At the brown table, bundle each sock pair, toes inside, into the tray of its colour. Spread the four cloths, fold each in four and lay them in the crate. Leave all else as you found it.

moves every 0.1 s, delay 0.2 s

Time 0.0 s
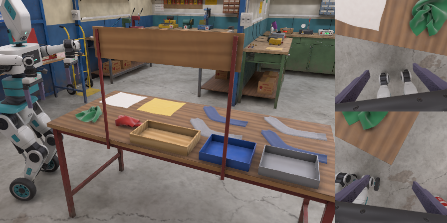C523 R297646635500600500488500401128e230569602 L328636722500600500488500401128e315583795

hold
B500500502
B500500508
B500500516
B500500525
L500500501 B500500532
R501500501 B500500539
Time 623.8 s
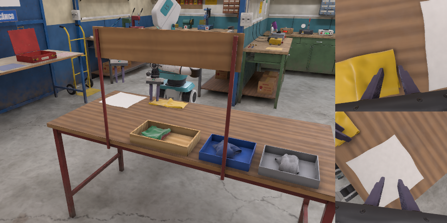C523 R407647748502596474406493468039e383615829 L474677726495598479411505545044e550617721

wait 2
L500501500
L500502500
L500503500
L500503500
L500503500
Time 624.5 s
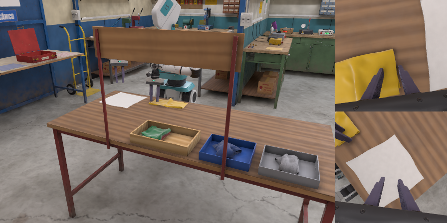C523 R408647748502596474406493468039e383615829 L474678726495598479411505545044e550617721

L500503500
L501503500500500500494
L502503499
L503503499500500499486
L505503498
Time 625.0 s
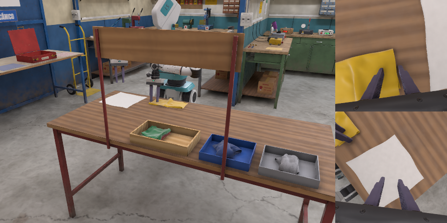C523 R408647748502596474406493468039e383615829 L474678726494598479411504545044e551618721

L504503498500500499490
L505503498500500499490
L504503499500500500494
L504503498
L504503498501500500493
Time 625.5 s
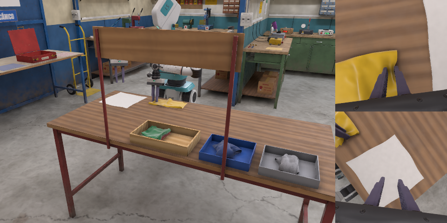C523 R408647748502596474406493468039e383615829 L476678725495598479411505545020e552618721

L505504498
hold
hold
hold
hold
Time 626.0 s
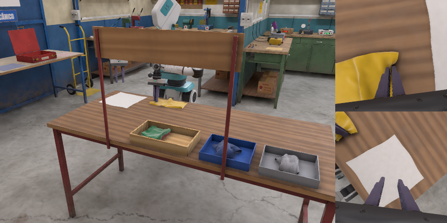C523 R407647748502596474406493468039e383615829 L477678724494598479411504545006e554618721

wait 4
L502498500500500500500
L504494499501500501500
L505489498501500502500
L506484498501500503500
L508480497502500504500
L511478496502499505500
L512479495503499506500
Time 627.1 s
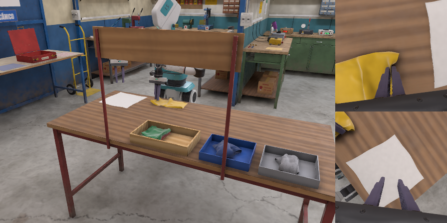C523 R408647748502596474406493468039e383615829 L480674724491598480411501545006e558616720

L514481494504499507500
L516483493504499508500
L518485493504500508500
L519488493504500508500
L520491493504499509500
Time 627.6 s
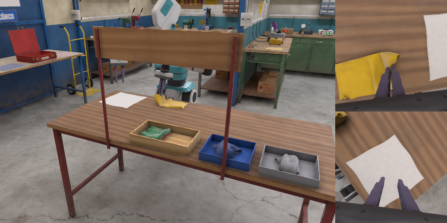C523 R407647748502596474406493468039e383615829 L487663720479597486411487543006e573613720

L521493492504499510500
L521495492505499510500
L521497492505499510500
L521498491505499510500
L521501491505499510500
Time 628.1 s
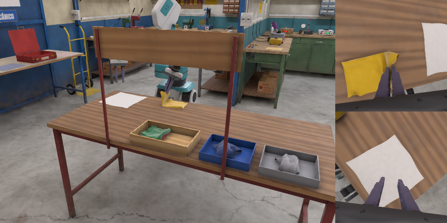C523 R408647748502596474406493468039e383615829 L498658716463592494414468540006e596612727

L521505492504499509500
L518507493504499508500
L515507494504499508500
L512507495503500506500
L509505497501500504500
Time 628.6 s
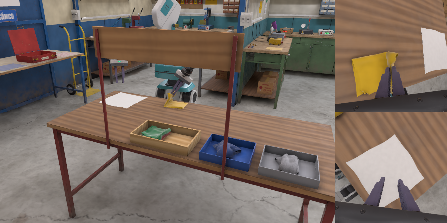C523 R408647748502596474406493468039e383615829 L509659712447585501421450535006e615608739

L504503498
hold
hold
hold
L503502500501500501500
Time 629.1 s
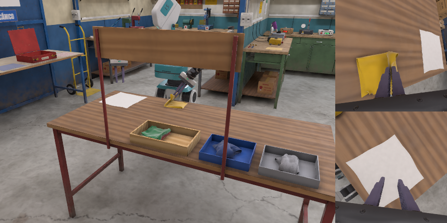C523 R407647748502596474406493468039e383615829 L513661710441581503425444533006e619606743

L505504498501500502500
L507506497501500503500
L509508496502499504500
L511511496502499505500
L512512496502500505500
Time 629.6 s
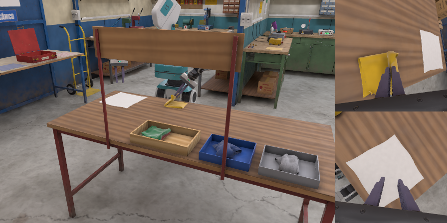C523 R408647748502596474406493468039e383615829 L515663709439579504426441533006e621605745

L512513496502500504500
L511514495502500503500
L509514496
L508513497
L506509498
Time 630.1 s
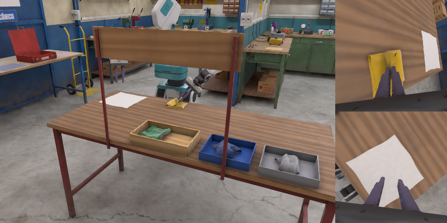C523 R408647748502596474406493468039e383615829 L521669707432574506431434530006e624604748

L504506499
L502503499
hold
L500500500
hold
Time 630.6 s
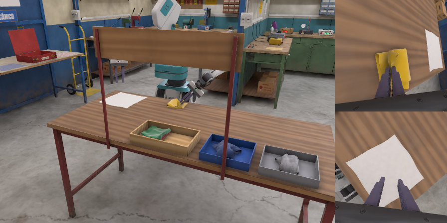C523 R408647748502596474406493468039e383615829 L524674706432573507431434529006e624605749

L500500500500500500511
L499499500
hold
L498498501
L498498501
L498498501
hold
L504499498
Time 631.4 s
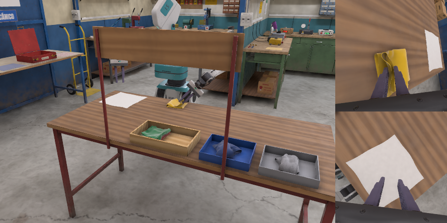C523 R407647748502596474406493468039e383615829 L523673706432573507431434529017e624605749

L510499496
L517498493
L521498491
L519498492
L516497494500500499500
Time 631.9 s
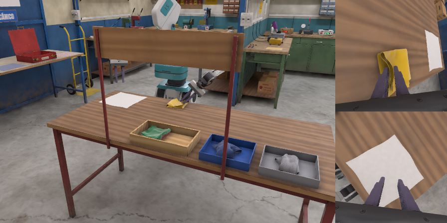C523 R408647748502596474406493468039e383615829 L527672704432573506431434529017e625603750

L510497497497500494500
L505498498495500489500
L502498499494500487500
L501497499493500486500
L499496500493500486500
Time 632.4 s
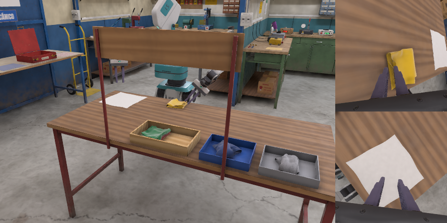C523 R408647748502596474406493468039e383615829 L534671701439579504426441532017e626600751

L497495501494500486500
L495495502494500486500
L492494504493500486500e485510483
L488493506493500487500e481511480
L484493506494500487500e474515475
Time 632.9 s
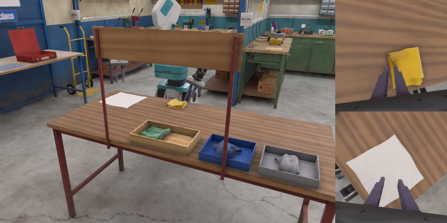C523 R407647748502597474406493468039e383615829 L534669702462592492414467538017e623603747

L483493507495500488500e470515474
L482493508495500489500e468512475
L485495507496500492500
L488497505497500494500
L494499503
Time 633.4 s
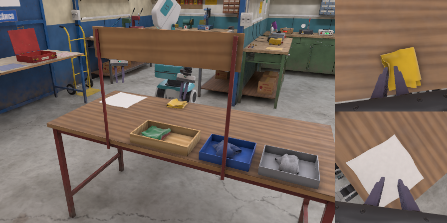C523 R408647748502597474406493468039e383615829 L525665705484597481409493540017e608610734

hold
L500500501
hold
L499500500500500500504
L496500501499500500500
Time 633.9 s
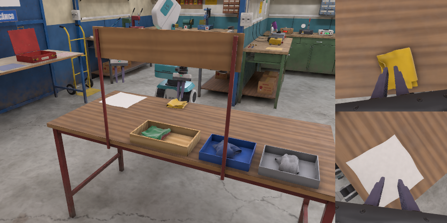C523 R408647748502596474406493468039e383615829 L522664707489597478408499540017e602612731

L491499502497500501509
L486499504494500501500
L483500505492500501509
L481501505491499501500
L480501504490499502507
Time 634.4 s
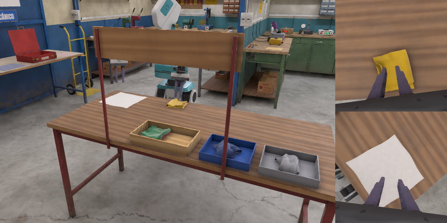C523 R408647748502597474406493468039e383615829 L517664708488595472408501540032e600613729

L481501504489500502500
L484501504489500502504
L487503503491500501500
L489506503493500501500
L492513503496500501500
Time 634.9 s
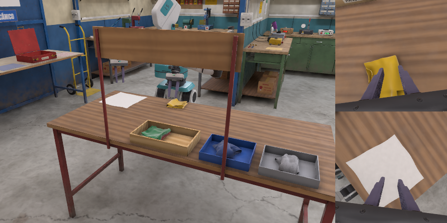C523 R407647748502597474406493468039e383615829 L508664711486587454408505539043e590619726

L495519503
L497519501
L499516500
L500512500
L500508500
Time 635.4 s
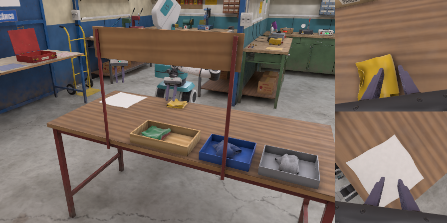C523 R408647748502596474406493468039e383615829 L504672712485585449408507538043e586624727

L500504500
hold
hold
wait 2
L500502500
L500503500
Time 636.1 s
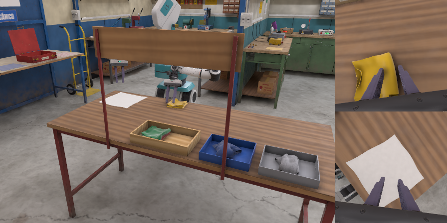C523 R408647748502596474406493468039e383615829 L504675712485585449408506539043e587626728

L500503500
L500503500
L500503500
L500503500
L500503500
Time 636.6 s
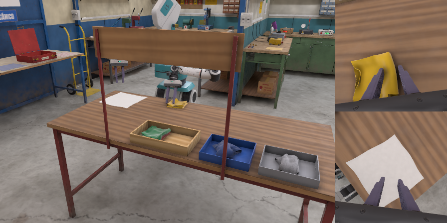C523 R407647748502596474406493468039e383615829 L504677712485585449408507539043e587626728

L501503500500500500492
L502503499
L503503499500500500485
L504503498
L503503500501500500490
